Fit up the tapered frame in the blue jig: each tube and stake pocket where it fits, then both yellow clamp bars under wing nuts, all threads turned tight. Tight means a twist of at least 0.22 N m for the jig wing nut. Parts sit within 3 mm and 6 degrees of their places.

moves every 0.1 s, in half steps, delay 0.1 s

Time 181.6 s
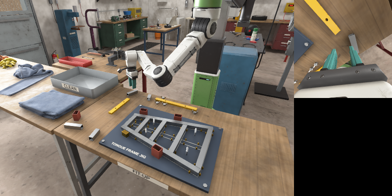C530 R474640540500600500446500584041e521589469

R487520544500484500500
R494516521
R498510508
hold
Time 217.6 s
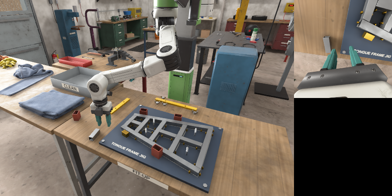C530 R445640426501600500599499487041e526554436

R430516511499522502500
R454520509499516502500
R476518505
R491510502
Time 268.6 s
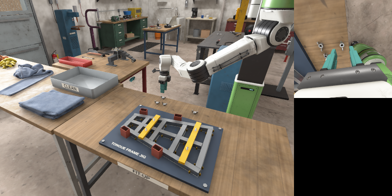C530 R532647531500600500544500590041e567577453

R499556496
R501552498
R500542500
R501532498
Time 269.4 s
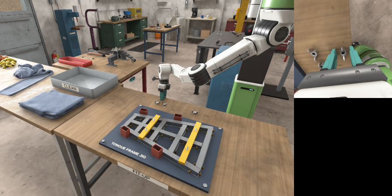C530 R532661530500600500544500590041e570583456

hold
R502500501500500500460
hold
hold
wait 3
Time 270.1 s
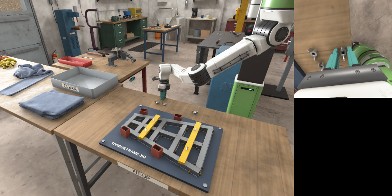C530 R532662530500600500544500590024e570583456

hold
hold
R499496502
R500488500
R500474500
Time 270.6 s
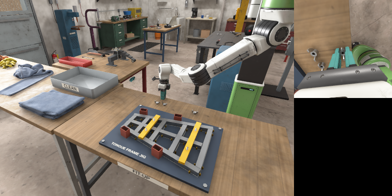C530 R532661530500600500544500590018e570583456

R499448498
R496426491e488480476
R491416472
R489418451
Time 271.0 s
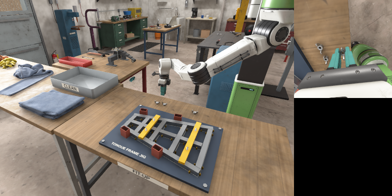C530 R532650529500600500544500590018e568580453

R482434426
R476458410
R475482401
R474494397
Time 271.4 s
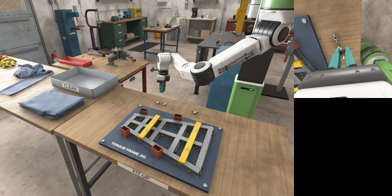C530 R528638513500600500544500590018e568575439

R474498397
R474500397
R474500397
R472500396
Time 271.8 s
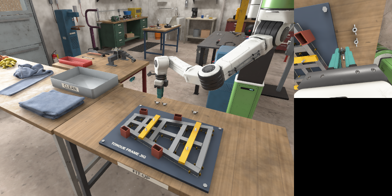C530 R522638491500600500544500590018e572573424

R472498396
R474500397e529494450
R474500397
R475504399
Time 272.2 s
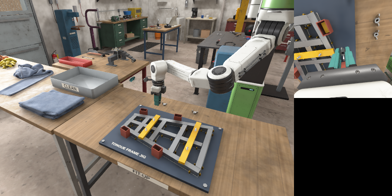C530 R517638473500600500544500590018e578571412

R476506403
R478512412
R482516432
R489520457
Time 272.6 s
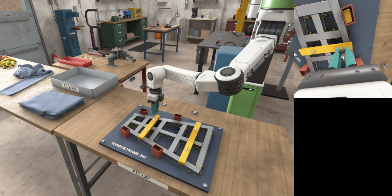C530 R512639453500600500544500590018e583569405

R496516478
R498510491499498502500
hold
R499500502
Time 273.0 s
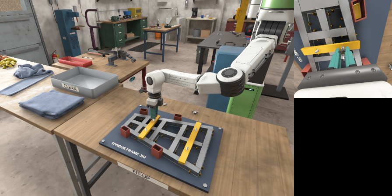C530 R511643446500600500544500590018e584570404

hold
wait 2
R500506500
R500510500
R500512500
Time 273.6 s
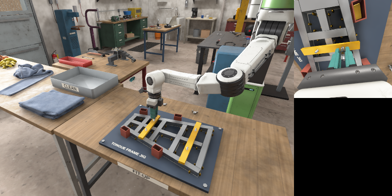C530 R511643446500600500543500590018e584570404

R500510500
R499510502
R501510502
R502510501
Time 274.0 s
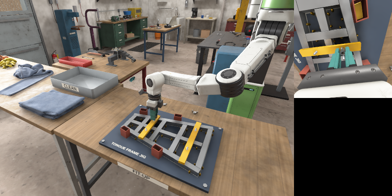C530 R511646446500600500543500590018e584571405

R500512500
R500508500
hold
hold
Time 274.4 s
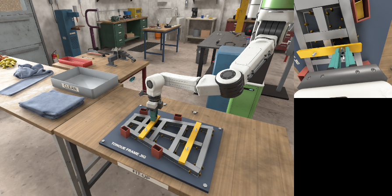C530 R511647446500600500543500590018e584572405

R499500502
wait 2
R499500502500540500500
R499500502500578500500
R499500502500598500500
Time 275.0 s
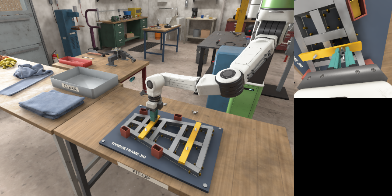C530 R511648446500600500552500586018e584571405

R499500502500598500500e490478497
R499500502500598500500
R499500502500592500500
R499500502500560500500
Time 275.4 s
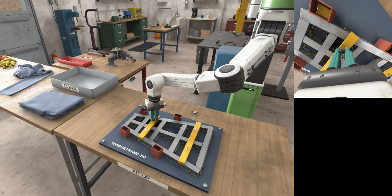C530 R511648446500600500597500525018e582566404

R499500502500524500500
hold
hold
R499500502500500500524
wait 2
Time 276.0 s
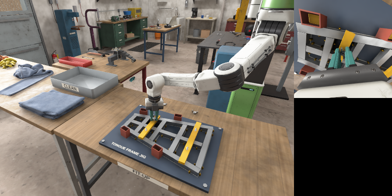C530 R511648446500600500600500506018e581564404

hold
hold
hold
hold
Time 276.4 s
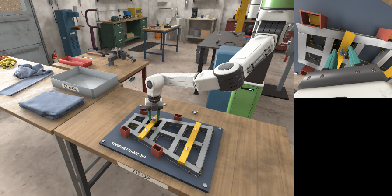C530 R511648447500600500600500506036e581564404

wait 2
R500492500
R502486501
R506482500
R512484503
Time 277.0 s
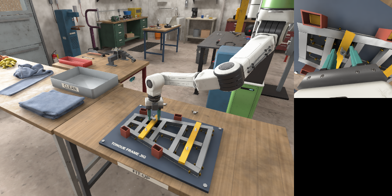C530 R511647447500600500600500507042e581563403

R513490520500496500500
R515496540500494500500
R524500540500494500500
R532500526500494500500
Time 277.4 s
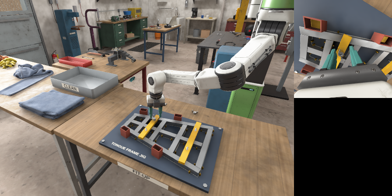C530 R513644451500600500600500509042e581563403

R537500500500492500500
R539500482501492498500
R528500460501494498500e534506468
R513500448501494498500
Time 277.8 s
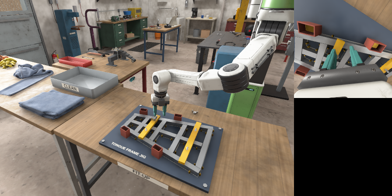C530 R520644452499600500599501514042e585564400

R497502445498492499500
R482500453498492499500
R469500477500492500500
R461498497500492500500
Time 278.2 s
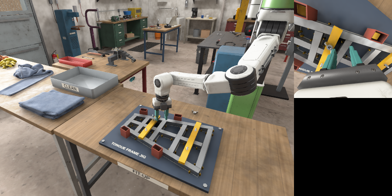C530 R521645442500600500598500518042e589564396

R460500522500492500500
R467500542499494502500
R482500555499494502500
R497500560500494500500
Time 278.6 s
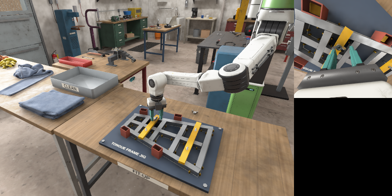C530 R513645445500600500597500524042e584564401

R515500548500494500500
R528500531500492500500
R538500507502492501500
R541500487502494501500
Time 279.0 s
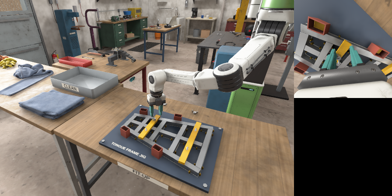C530 R515645454500600499596500528043e581565404

R535500464500494500500
R525500451501492498500
R507500446499492498500
R489500453500492500500
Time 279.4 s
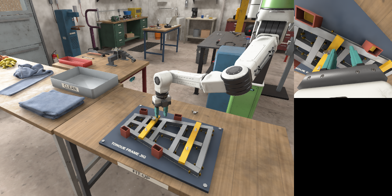C530 R522645449500600500595500533042e588565398

R473500471500492500500
R464498489500492500500
R459498513498494499500
R461498534498494501500
